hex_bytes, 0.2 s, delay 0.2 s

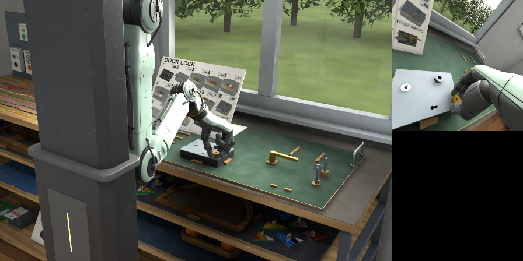R 81 670 1490, 0 100 1, 96 0 28, 16, tips 18 35 148, 31 70 150, 8 71 150, -13 50 69. Base. Camera 735, 0 37 93, 100 -1 0

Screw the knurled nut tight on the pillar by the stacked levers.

7FC8007FD7E37F3ACBFC5800800800800800800800800800800800800800800800
